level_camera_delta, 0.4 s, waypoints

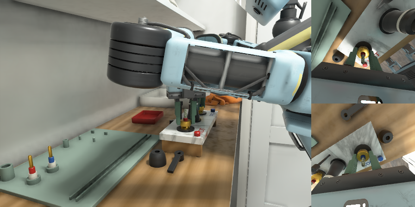R 167 194 829, 1 100 1, 63 -1 78, 34. L 86 195 643, -1 100 0, 100 1 9, 34. Base. Camera 287, -1 21 98, 100 3 0

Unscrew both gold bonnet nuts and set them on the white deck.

R499500500499402500492 L501500500501402501492 B500500500
